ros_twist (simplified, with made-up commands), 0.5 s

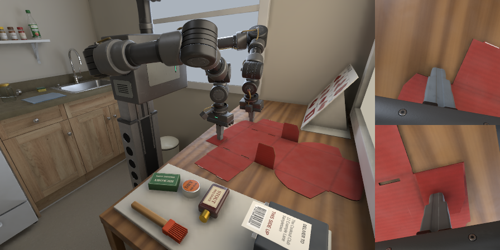R 403 28 22, 1 5 -100, -98 19 0, 0. L 457 308 14, 2 28 -96, 100 -4 1, 0. Base. Camera 733 -658 431, -54 73 -42, 81 58 -5

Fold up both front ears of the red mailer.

right_twist: {linear: {x: 0.000, y: 0.000, z: 0.000}, angular: {x: 0.00, y: 0.00, z: 0.00}}
right_gripper: {position: 0.000}
left_twist: {linear: {x: -0.002, y: -0.014, z: 0.008}, angular: {x: 0.00, y: 0.00, z: 0.00}}
left_gripper: {position: 0.000}
cmd_vel: {linear: {x: 0.000, y: 0.000}, angular: {z: 0.000}}
